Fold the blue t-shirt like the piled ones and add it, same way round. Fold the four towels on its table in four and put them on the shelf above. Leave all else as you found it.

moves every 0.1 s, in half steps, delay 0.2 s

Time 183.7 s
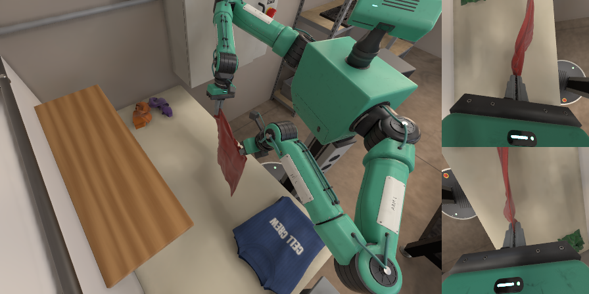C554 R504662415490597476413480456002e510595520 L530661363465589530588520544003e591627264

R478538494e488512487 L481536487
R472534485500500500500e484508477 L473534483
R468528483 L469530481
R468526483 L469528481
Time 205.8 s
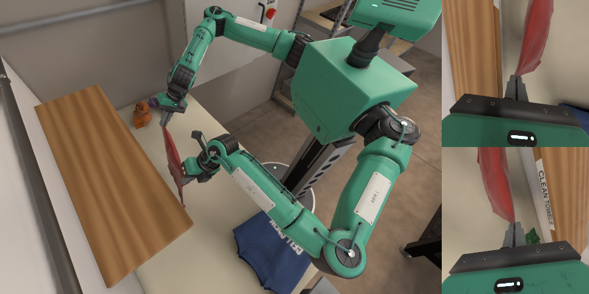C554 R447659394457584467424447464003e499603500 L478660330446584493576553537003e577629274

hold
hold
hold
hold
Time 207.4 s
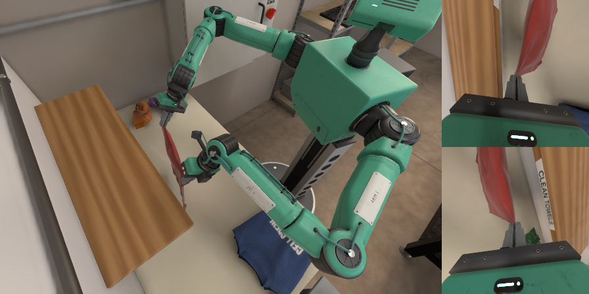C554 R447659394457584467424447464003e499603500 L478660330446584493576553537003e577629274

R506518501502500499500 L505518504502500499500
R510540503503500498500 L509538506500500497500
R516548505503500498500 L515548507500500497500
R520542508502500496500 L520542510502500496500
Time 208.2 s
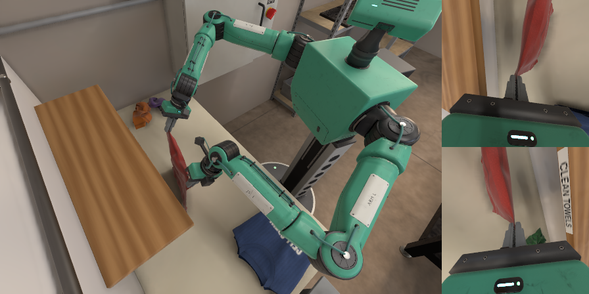C554 R452671396459586469422450463003e500608502 L483672333448585494578550538003e579635273

R539526516502500496500 L539528516502500496500e509512496
R539530516502500496500 L538530515501500494500
R537530517504500495500 L536530516501500494500
R538528519504500495500 L538530519501500494500
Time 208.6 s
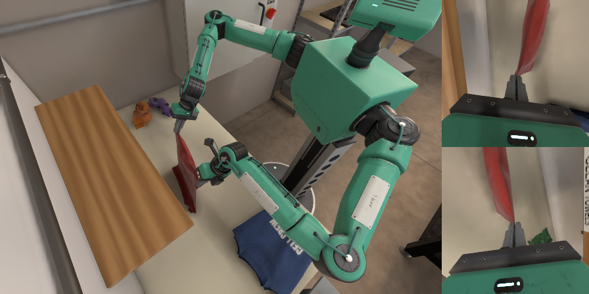C554 R460677400462587470421452462003e501609506 L491678337450587495579548538003e582637272

R540528518504500495500 L540528518501500494500
R540528518504500495500 L539528516501500494500
R537530517504500495500 L537530517501500494500
R537530517504500495500 L537530517501498494500
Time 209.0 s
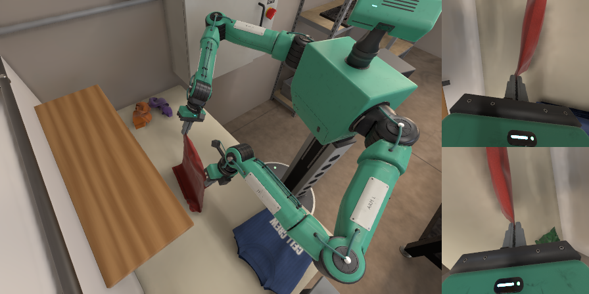C554 R468683404465589473419456461003e502612508 L499684341454589496581544539003e583641272

R537530517502500496500e503508508 L537530517503498493500
R539530516502500496500 L539530516503500493500
R539530516504500495500 L539530516501500494500
R539530516504500495500 L537532517501500494500
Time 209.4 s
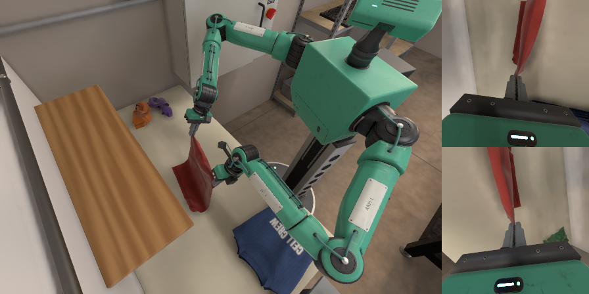C554 R476690408468591474418460460003e503614511 L506691344458591496583540540003e585644272

R537530517504500495500 L536532516501500494500
R537532517503500493500 L537532517501500492500
R536532516504500492500 L537532517501498492500
R536532516505500494500 L536534516503500493500
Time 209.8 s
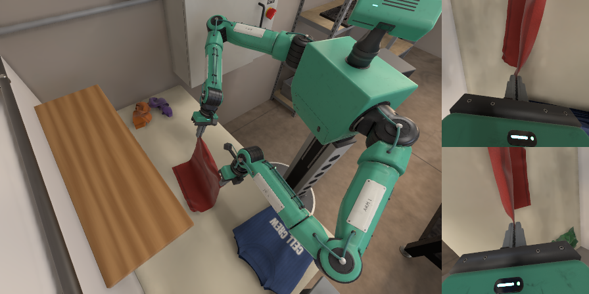C554 R484697411471593477416464459003e504618512 L514698348462592497584536540003e586649273

R536534516505500494500 L536534516503500493500
R536534516503502493500 L536532516504500492500
R534534517503502493500e500510500 L536534516503500490500e504514505
R534532517505500494500 L533534515501500492500e502512503
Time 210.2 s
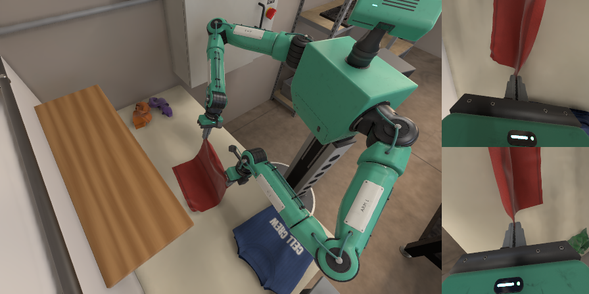C554 R490704414476595480415469458003e504620513 L520705351467594498586531541003e588652273

R536532516505500494500 L533534515503500493500
R536534516504500492500 L535534514503500493500
R536534516503500493500 L536534516501500492500
R536534516503500493500 L534534517501500492500
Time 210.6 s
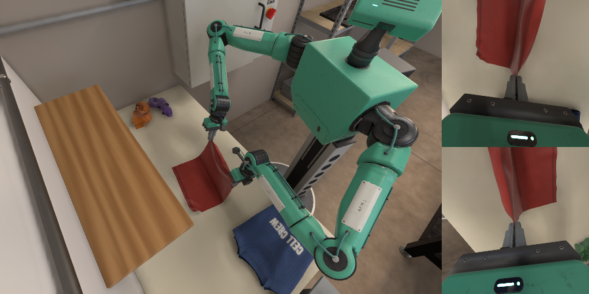C554 R498712418481597483413475458003e504624513 L528713355473596500587524542003e589656274

R534534517504500492500 L534534517503498493500
R533534515505500494500 L536534516503498493500
R535532514505500494500 L536534516503500490500
R538534515504500492500 L535534514503500490500
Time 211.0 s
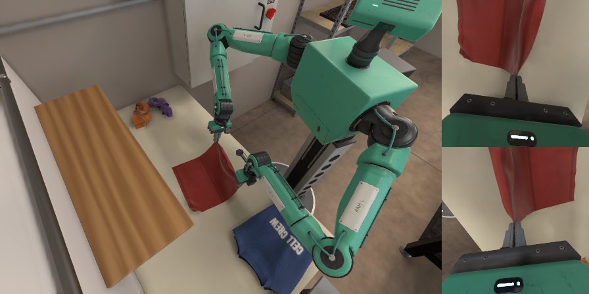C554 R505720422486598486412481457003e505628513 L535721359478598501588519543003e591661276

R536534516506500491500 L535536514503500490500
R536534516506500491500 L536534516503500490500
R534532517506500491500 L536534516505500489500
R534534517506500491500e499514491 L535534514505500489500
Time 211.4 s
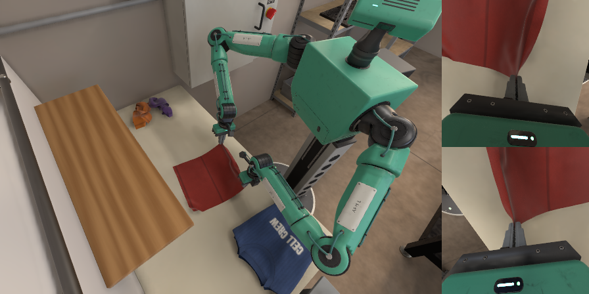C554 R512728425492599490411488457003e505632513 L542728362485599503589512543003e593666278

R533534515506500491500e497514490 L533536515503500490500
R532536514504500492500e499518488 L531536515503500490500
R532538514504500492500 L529538513504500492500
R528534512503500493500 L528536512503500493500
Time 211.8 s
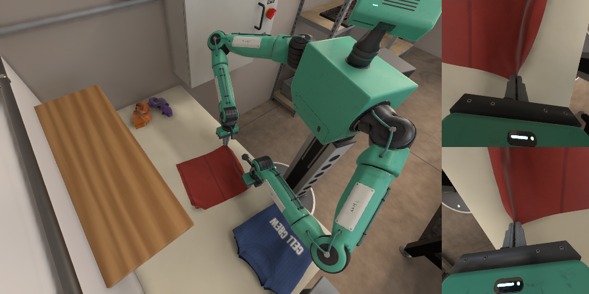C554 R519736429498600494410496457003e505636511 L549736365493600506590504543003e595670280

R517522507502500496500 L517522507502500496500
L507506503
hold
hold
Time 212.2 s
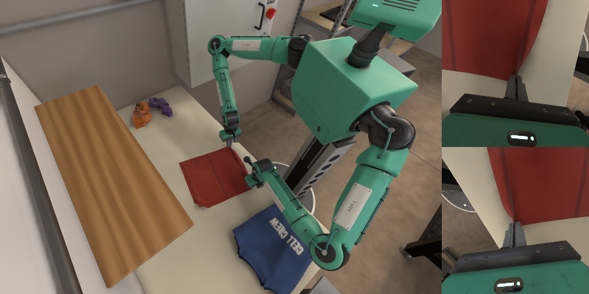C554 R523742431502600495410500457003e506639510 L554742367497600508590499543003e596672281

R503504500 L503506500
R503508500 L503512500
R503506500
hold
hold
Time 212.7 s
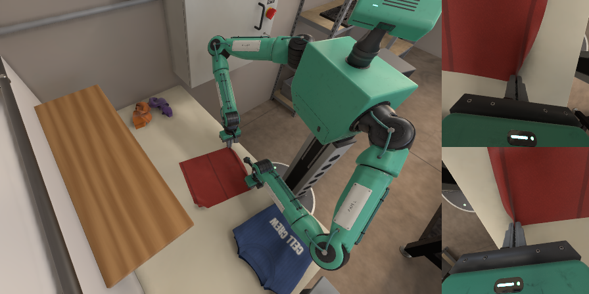C554 R523743431502600496410500457003e506639510 L554744367497600508590499543003e597673281

R503498500500500500506 L504500502500500500510
R507498503500500500514 L507500503500500500514
R510498503 L510498503
R510498503500500500522 L510498503500500500509
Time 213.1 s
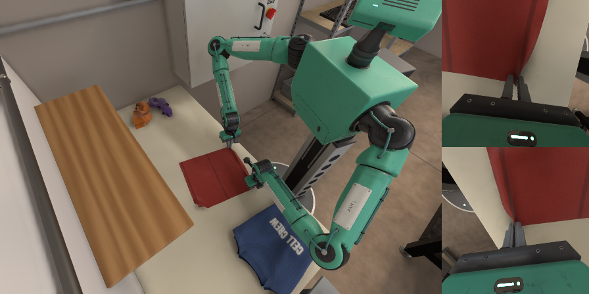C554 R523743431502600495410500457003e506640510 L554744368497600508590499543017e597673281

R510498503 L510500503
R508500504500500500531 L510500503500500500508
R508500504 L510498503
R508498504500500500510 L507498503500500500508
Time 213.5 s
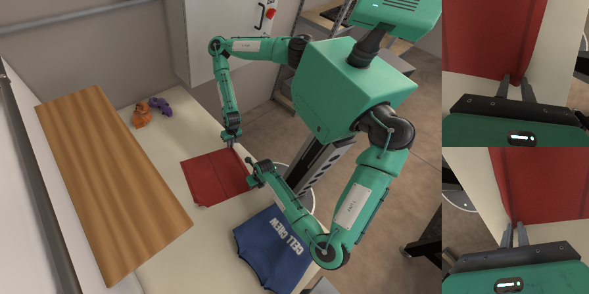C554 R525743432503600495410500456032e506640511 L556744368497600508590499543034e597674281

R510498503 L507498503
R507498503 L508498504
R506498501
hold
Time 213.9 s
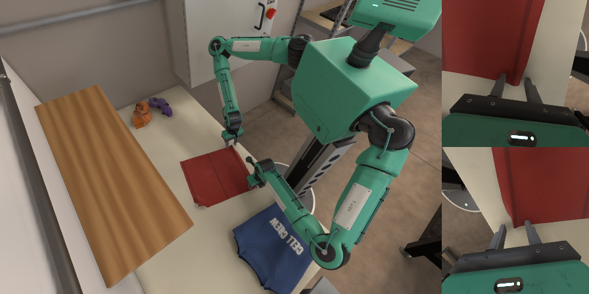C554 R527743432503600495410500456042e507640511 L557744369497600508590499543042e598674282

L502500499
hold
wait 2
R497474500 L499472498e488484494
R492450499 L493448497
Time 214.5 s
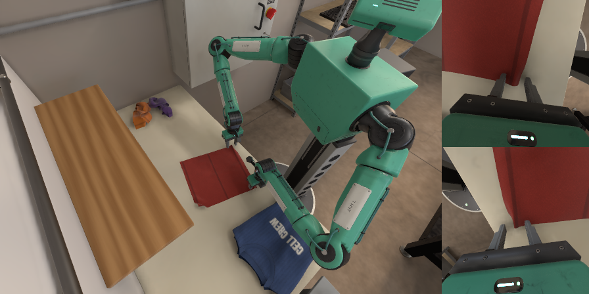C554 R527743432503600495410500456042e507640512 L557744369497600508590499543042e598674282

R480446490501502502500 L478446494
R468458483 L465458489500502500500
R458470476 L452470485
R453478472 L446478483501502502500
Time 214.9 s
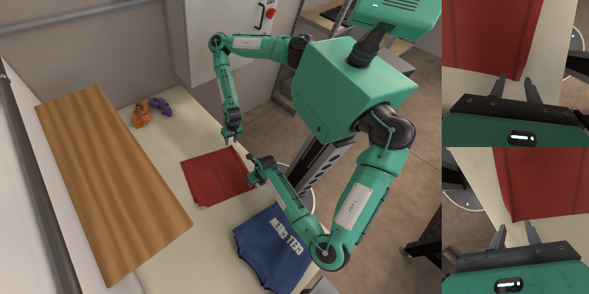C554 R524734431502600496410500457042e506635513 L554735368497600508590499543042e594669280

R453486470500502500500e485488472 L444484481
R452488468e485488472 L446488480
R452492468e485492469 L444490481498502501500
R453494470e486494471 L444492484
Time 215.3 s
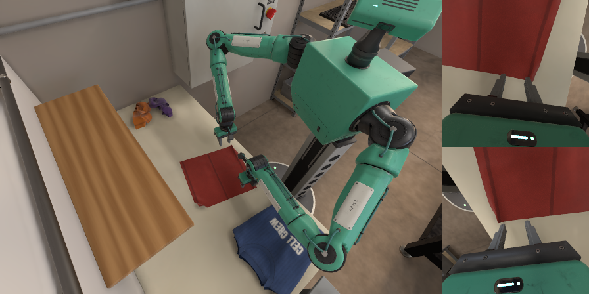C554 R513730425502600496409500458042e503632508 L542731364496600509591500542042e590665280

R453494470e487496468 L443494482
R452494468498502501500 L442494481
R452496468 L444496481
R456498470 L448496483
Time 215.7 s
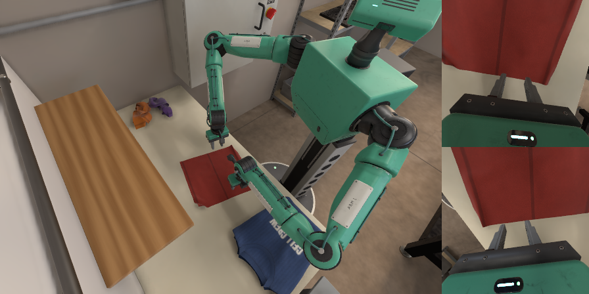C554 R503729418502600496409500458042e500631502 L529730360496600508591500541042e585663281

R474498482 L469496491
L489498495
hold
hold
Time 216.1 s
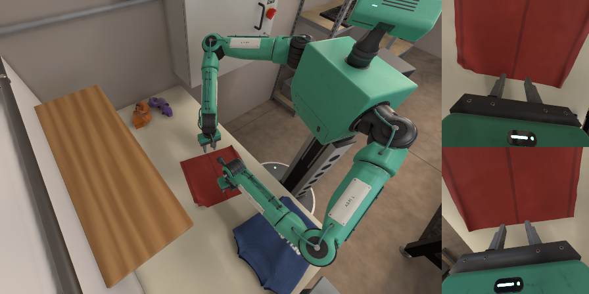C554 R495729413502600495409500459042e499631498 L520730357496600508591500541042e582662283

hold
hold
L480502482507508503497
L457504467512518503500
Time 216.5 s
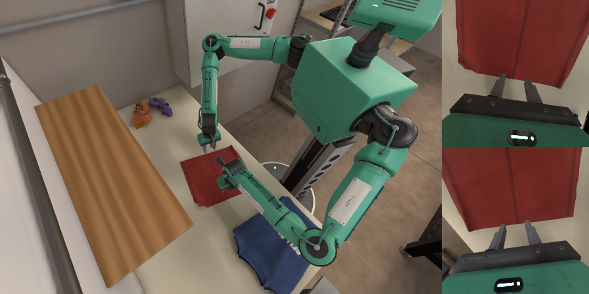C554 R495729413502600495409500459042e499631498 L520730357496600508591500541042e582662283

R502498499 L445504458515520504497
L445502458518520504495
L446502460516520505500
L446504460515518504497
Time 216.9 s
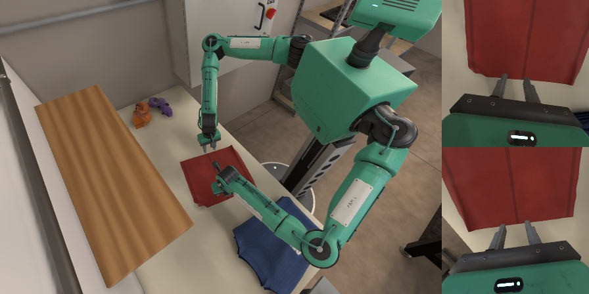C554 R495729413502600495409500459042e499631498 L511731350496598517595499531034e583660281

L447504461515518504500e484494509
L446504460516520505497
L448504459515520504500
L453504462515518504500
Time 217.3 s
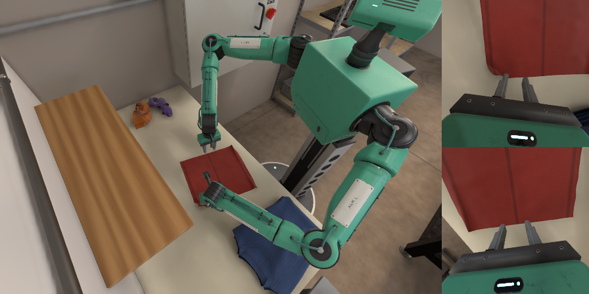C554 R495729413502600495409500459042e499631498 L499732341496595530599499516028e581659282

L470500479
L493500493501504502500
hold
hold
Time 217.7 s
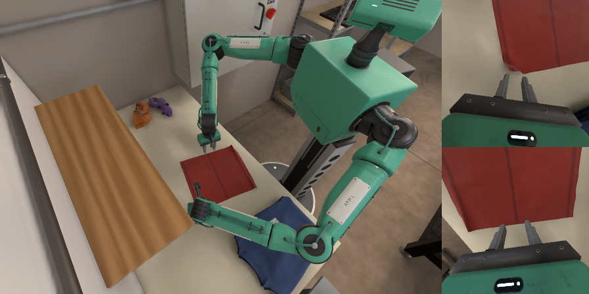C554 R495729413502600495409500459042e499631498 L491733335498593538600500506028e578660285

L494500505487496499492
L487502509474494499485
L485504513467496499500
L489508513466496497495
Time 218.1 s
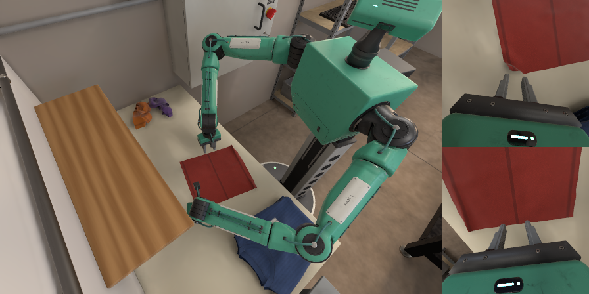C554 R495729413502600495409500459042e499631498 L490733336498595532600500507016e575659287

L493510510468494496500
L495512506470494499500
L499518506477496499500
L502522506487498499500
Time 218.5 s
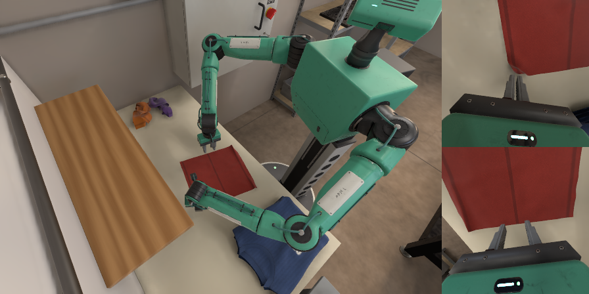C554 R495729413502600495409500459042e499631498 L487735338499599511599500510005e569657292

L504516505
L505508506
L505502506
L506502508
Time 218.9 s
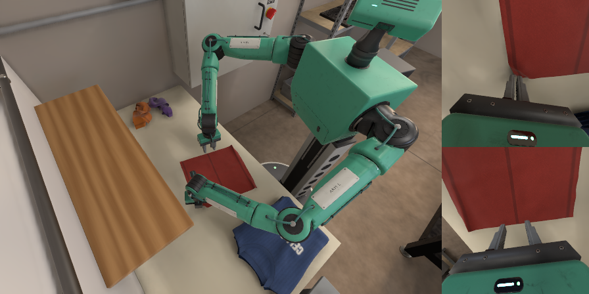C554 R495729413502600495409500459042e499631498 L487740339500600500599500512005e566657296

L505504506
L505504506
L504504505
L504504505
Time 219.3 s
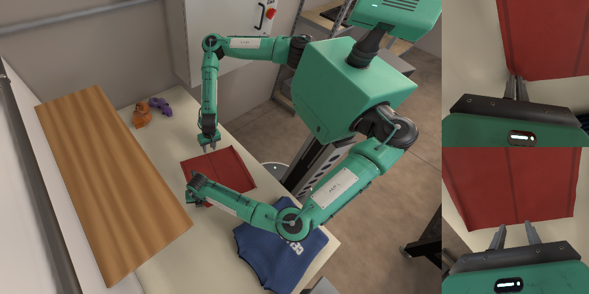C554 R495729413502600495409500459042e499631498 L488741341500600500599500512005e566658297

L505504504
L505504504498500501497
L504506505e493498507
L504506505500500500507
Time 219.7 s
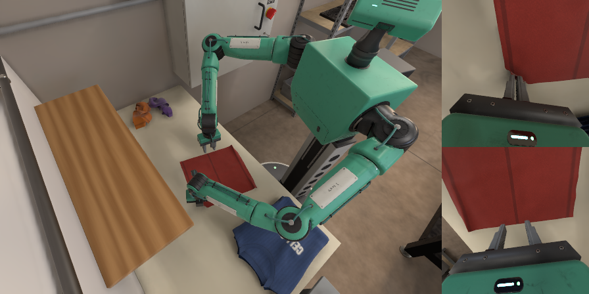C554 R495729413502600495409500459042e499631498 L488742342500600500599500512005e566659298

L502504503
L504506502
L504506502500500500497
L504504502
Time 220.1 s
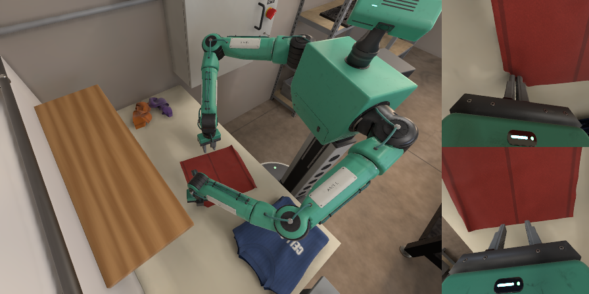C554 R495729413502600495409500459042e499631498 L488744343500600500599500512004e565659298

L502502503500500500507
hold
hold
L502498499500500500497
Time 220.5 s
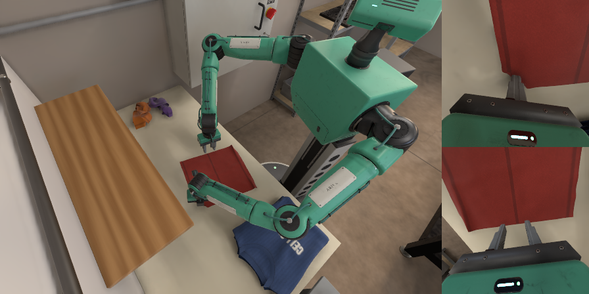C554 R495729413502600495409500459042e499631498 L489745343500600500599500512004e565660299

hold
L502498499500500500507
hold
hold
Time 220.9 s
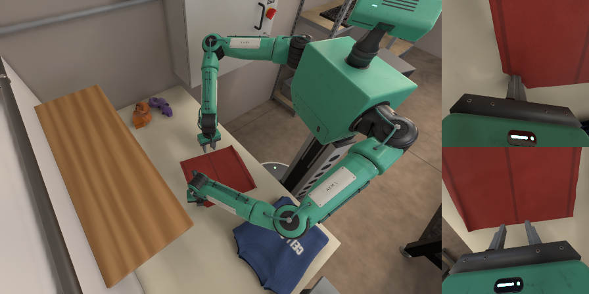C554 R495729413502600495409500459042e499631498 L489745343500600500599500512000e565660299

L502498496501500502497
L501498494
L500498493500502500507
L499498491
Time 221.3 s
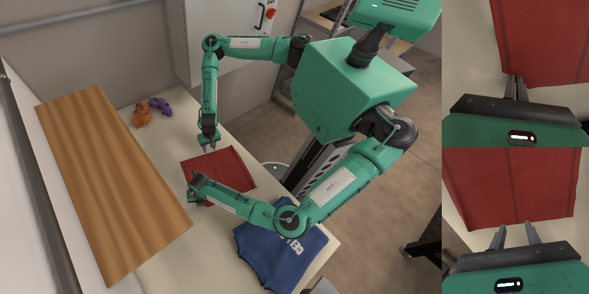C554 R495729413502600495409500459042e499631498 L488745342500600500599500512000e566660299

L500498490
L500498490500500500497
L499498491
L501492492501500502510
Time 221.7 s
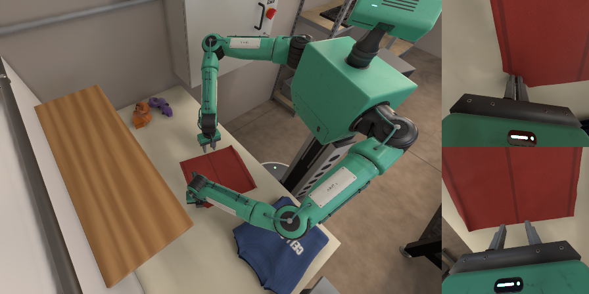C554 R495729413502600495409500459042e499631498 L488745341500600500599500511004e566659298

L507470493501496502500
L515450494504490502516
L532448507506486501500
L550460518507484500507
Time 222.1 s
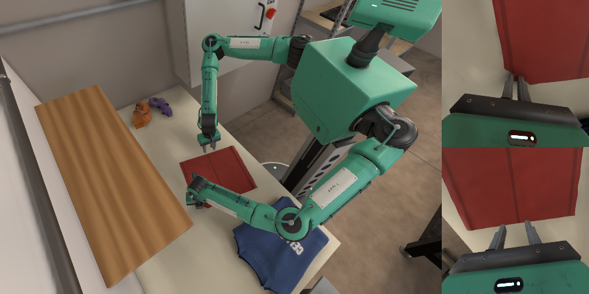C554 R495729413502600495409500459042e499631498 L488743339499600500599501512010e567658296

L559470527506484501500
L561482530506484501505e527500473
L563488533504484499500
L563490533503486500505
